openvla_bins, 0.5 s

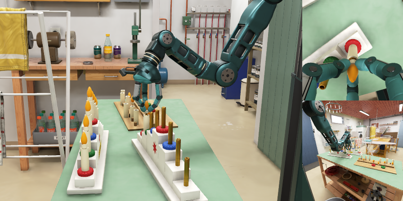R -16 24 1214, -2 97 24, 76 -14 64, 9, tips 0 -13 151, 12 7 151, -11 6 151. Base. Camera 479, 1 -97 -25

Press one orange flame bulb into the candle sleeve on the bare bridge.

128 147 133 128 128 128 8 128 131 125 122 127 124 133 126 124 128 128 128
